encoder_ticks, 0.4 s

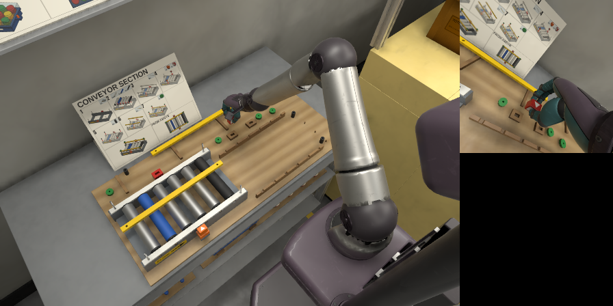R joints 23 58 16 90 6 -6 -26, 664 -83 133, 6 0 -100, 100 1 6, 14, tips 15 33 124, 23 63 125, 6 62 126, -11 42 56, -22 41 51. Torso joints 877. Base. Camera 8 420 1130, 44 -33 -83, -61 -79 -1
2312,2707,2229,3069,2117,1982,1751,14,15,33,124,23,63,125,6,62,126,-11,42,56,-22,41,51,877,0,0,2048

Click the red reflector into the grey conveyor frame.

2042,2647,2073,3107,2268,1972,1829,0,18,61,112,22,48,120,5,48,120,-11,42,56,-21,41,51,877,0,0,2048
